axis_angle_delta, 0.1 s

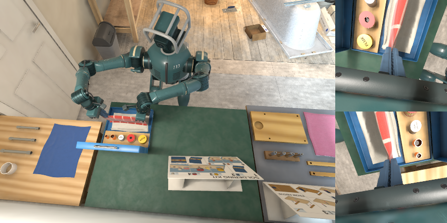R 481 -313 1021, -2 26 -97, 100 5 0, 2. L 472 -113 1024, 1 -27 -96, -100 -5 0, 2. Base. Camera 848 110 1899, -44 -7 -89, -13 99 -1

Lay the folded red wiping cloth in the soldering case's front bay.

right position: 1.4 0.0 -3.0; rotation: -0.29 -0.83 -0.48 0.2; gripper: 0.0
left position: 1.1 0.3 -3.2; rotation: -0.28 -0.25 0.93 0.2; gripper: 0.0
base: 0.0 0.0 0.0
